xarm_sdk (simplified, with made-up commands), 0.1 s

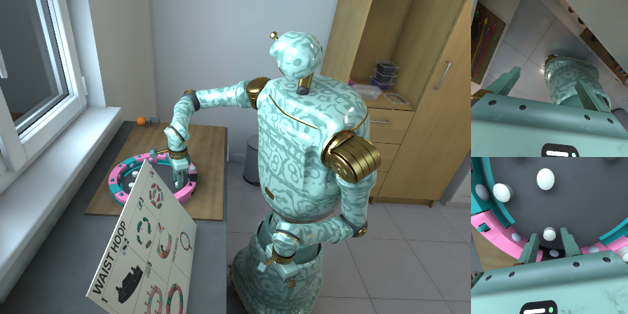R 438 -208 819, 0 0 -100, -1 -100 0, 44. L 254 237 690, 0 0 -100, 0 -100 0, 110. Base. Camera 697 665 1533, -42 -73 -54, -89 45 8
right.set_servo_cartesian([438.2, -208.4, 818.8, -180.0, -0.2, -0.8])
right.set_gripper_position(337)
left.set_servo_cartesian([253.9, 236.7, 689.7, 180.0, 0.3, 0.0])
left.set_gripper_position(850)
base.move(0.0, 0.0, 0.0)

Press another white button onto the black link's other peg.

right.set_servo_cartesian([438.7, -208.6, 813.6, -179.9, -0.3, -0.8])
left.set_servo_cartesian([253.9, 236.6, 689.7, 180.0, 0.3, 0.0])
base.move(0.1, 0.1, 0.0)
